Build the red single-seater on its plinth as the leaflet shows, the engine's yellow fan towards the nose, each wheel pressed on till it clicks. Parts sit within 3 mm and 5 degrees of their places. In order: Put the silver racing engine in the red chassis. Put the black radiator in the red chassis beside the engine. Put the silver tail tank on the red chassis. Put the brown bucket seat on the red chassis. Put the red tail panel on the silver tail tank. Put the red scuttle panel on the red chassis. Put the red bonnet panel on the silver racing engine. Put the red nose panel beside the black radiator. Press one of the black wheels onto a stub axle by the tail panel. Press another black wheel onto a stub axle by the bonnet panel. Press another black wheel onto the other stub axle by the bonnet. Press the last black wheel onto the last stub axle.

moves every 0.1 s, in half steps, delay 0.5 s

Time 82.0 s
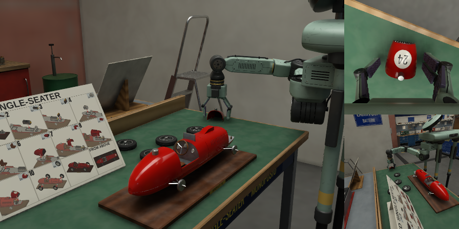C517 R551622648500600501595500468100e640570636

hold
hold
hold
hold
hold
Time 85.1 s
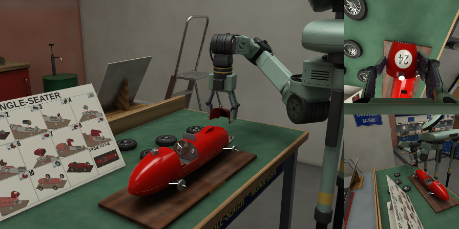C517 R542590545500600501587501451074e581546622

hold
R498528499500502500500
R497556498500504500500
R498562496
R498548496
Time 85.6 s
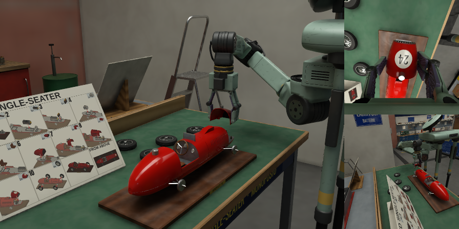C517 R542589540500600501587500451074e578546620

R499534497500500500500
R498522499
R500518500e500500500
R500516500
R500508500
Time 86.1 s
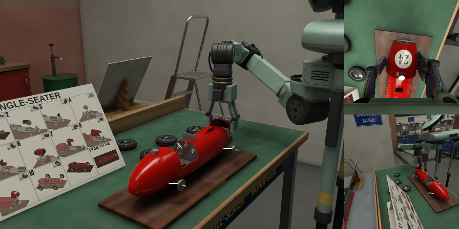C517 R542601539501600501586500449074e576551621

hold
hold
R500506500500500500518
hold
hold
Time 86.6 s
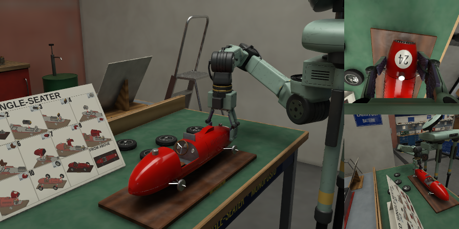C517 R542605539501600501586500449074e576551622

hold
hold
hold
hold
hold
R500454500
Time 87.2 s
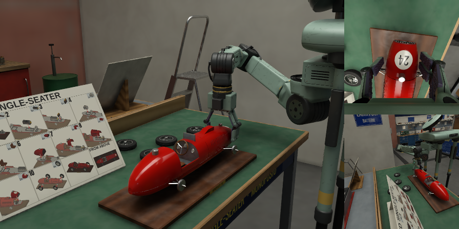C517 R541605539501600501586500449092e576552622

R500408500
R497386501503498499500e510452480
R495396504504494498500
R488432511508482495500
R481470519512470493500
R477498521514464493500
R476512523515464495516
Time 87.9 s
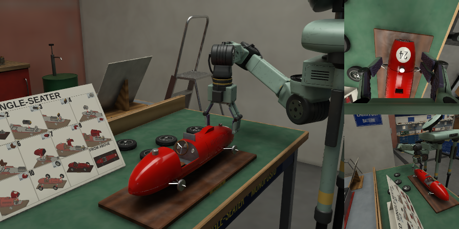C517 R541593539500600501586500449092e577546620

R478516524517464496500e478508490
R478518524518466497500e480506490
R476518523517466499500e482510491
R474520522516464501500e487510494
R476518523516464501500e503488495
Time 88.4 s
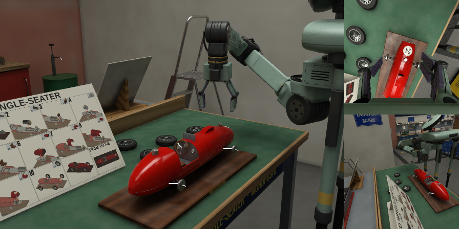C517 R538581543504600508594499467092e573544616

R477518521516464501500e509480497
R476518523515464503500e504494500
R475518524517464504500
R476518523516466505500
R474518522515464507500
